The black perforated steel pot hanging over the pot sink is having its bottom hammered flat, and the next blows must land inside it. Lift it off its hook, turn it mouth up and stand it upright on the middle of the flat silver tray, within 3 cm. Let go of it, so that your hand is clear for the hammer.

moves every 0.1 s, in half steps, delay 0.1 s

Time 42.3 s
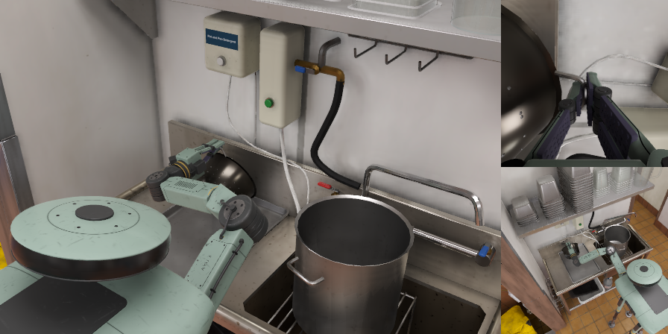C530 R473696618562488578484401497004e497686506

R508492473509496507500e533516486
R506490476507496508500
R503492482504498504500
R503494488504498502500
R502496496502500502500
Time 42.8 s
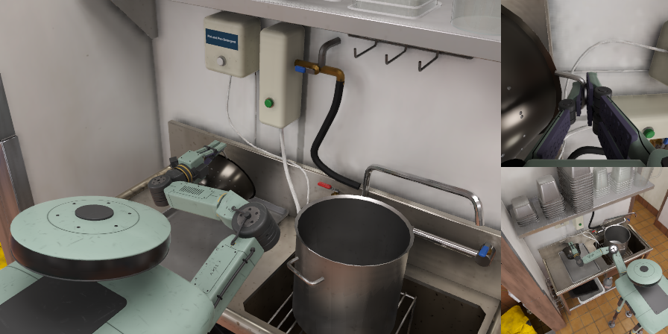C530 R475694612560487579490401490004e504688502

hold
R500498500
hold
hold
R502498504
R507500508
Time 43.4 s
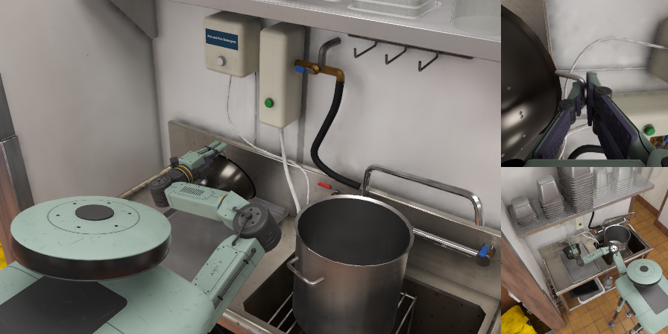C530 R475694611560486579491401489004e504688502

R513502513502500498500
R515504517
R511506511e496500502
R502508502e494494500
R491506487500500500500e496492498
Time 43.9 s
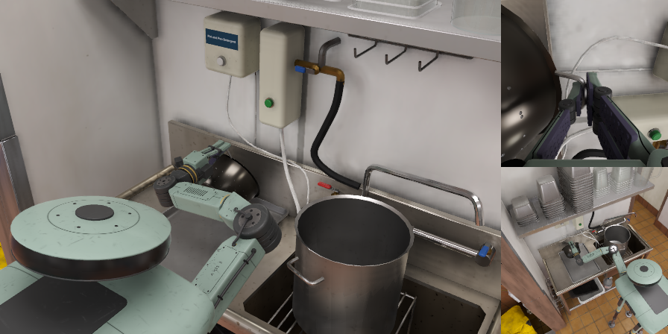C530 R478695614560485579490401488004e504689503

R480504473
R476504466
R471506462
R469508460
R467512456500500500500
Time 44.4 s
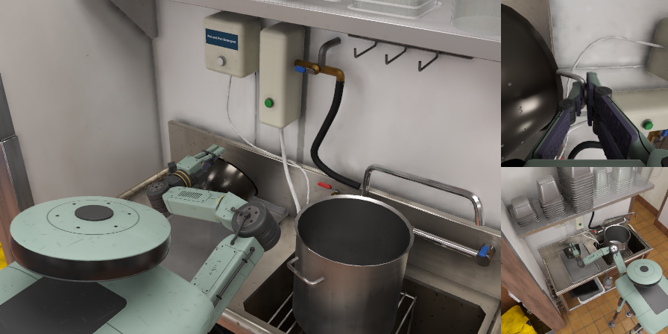C530 R473696607560484579490401488005e504687502

R467516450500498500500
R466518448500496500500
R468524446498494500500
R470526444498492500500
R472530442498492500500
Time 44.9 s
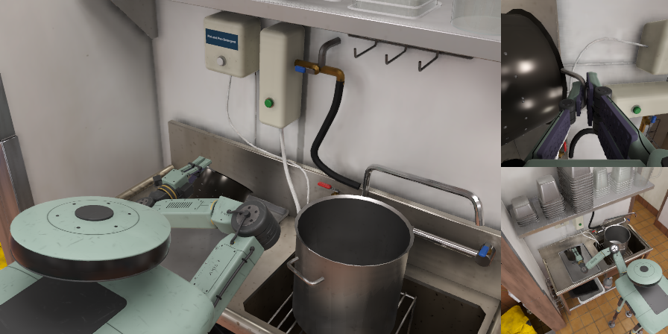C530 R463699593557483580490401486005e504686500

R476532443498494500500
R478532443498494500500
R480536443496492500500
R482538445496492502500
R486542447496492502500
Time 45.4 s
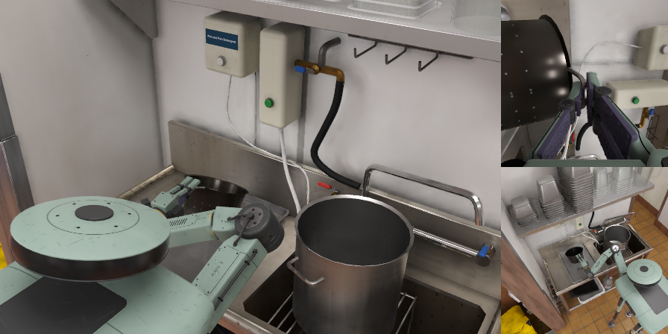C530 R457707579551484585491401486005e506686499

R489540455494494502500
R491538461490496503500
R492536466488498505500
R492532472488500505500e494500506
R491526481488500505500e488484503
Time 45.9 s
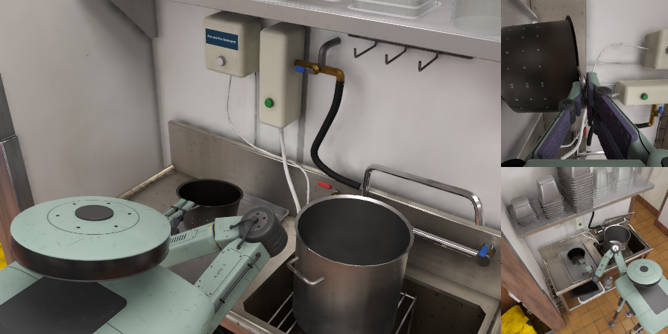C530 R453718566545490589495401491005e508690499

R493522484488500505500e488484499
R493520486490500505500e492490501
R495518486492500505500e494494502
R495512490494500504500e496498502
R498510494494500502500e498498500
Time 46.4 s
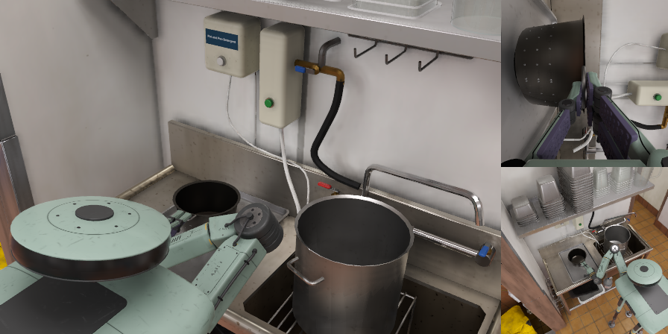C530 R451725561545500589500400500005e505687500

hold
hold
hold
R500504500494500502520
hold
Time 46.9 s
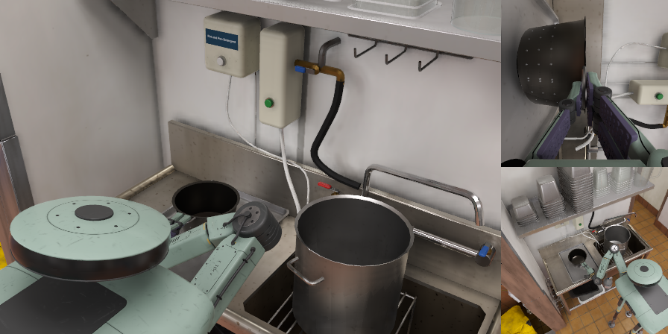C530 R451726560545500589500400500005e504686501

hold
hold
hold
hold
R496500502500498500523
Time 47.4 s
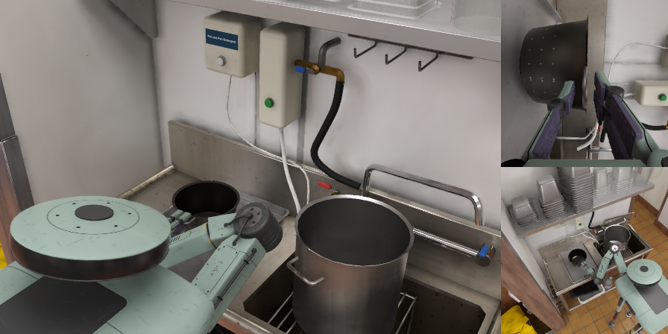C530 R451726560545503589501400503026e505687500

R490500505500496500500
R480500507500492500500
R469500510500488500500
R457496513500484500500
R449490514500480500500
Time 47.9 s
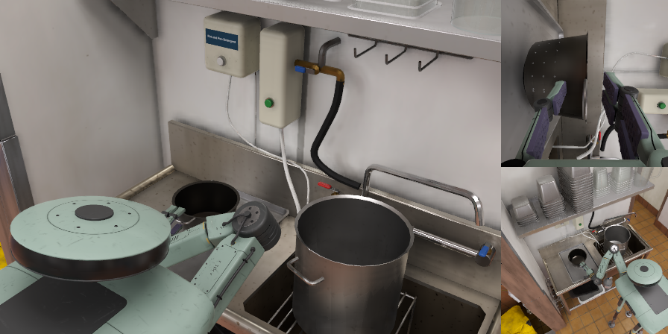C530 R445726562538503592501400503049e504687501

R441482512500478500540
R431474513500478500540e489498509
R425466513500476500540e495516514
R423462511500474500536e497518514
R427462511500476500500e497520516
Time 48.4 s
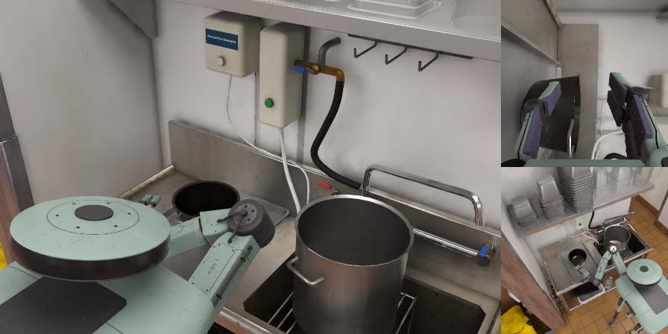C530 R427719566519503598500400503068e501687504

R428464509500478500500e496532522
R440470508500480500500e495522514
R460480507502486500500e496504506
R478486503502492500500
R490496501500496500500
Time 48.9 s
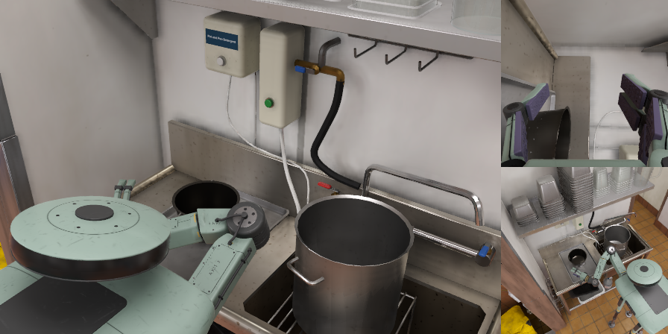C530 R412712568503503600500400503092e499692508

hold
hold
hold
hold
hold
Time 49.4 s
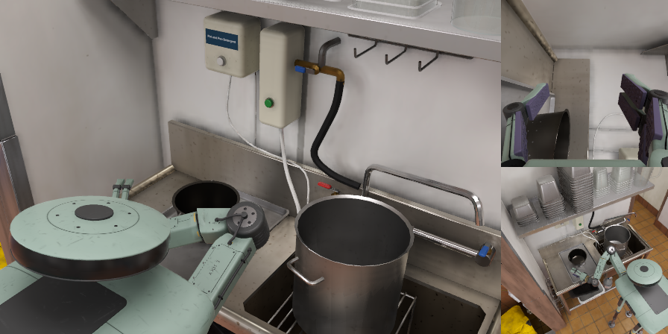C530 R411711569501503600500400503092e499691508

hold
hold
hold
hold
hold
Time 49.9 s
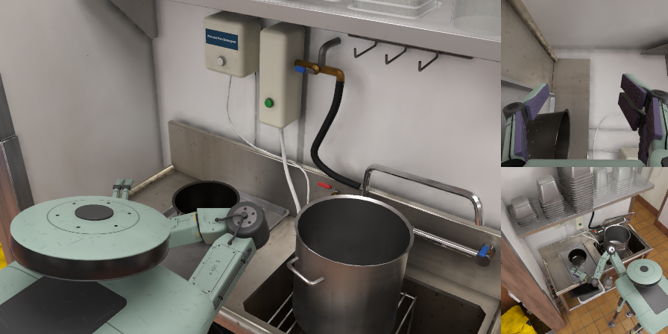C530 R411711569501503600500400503092e499691508

done
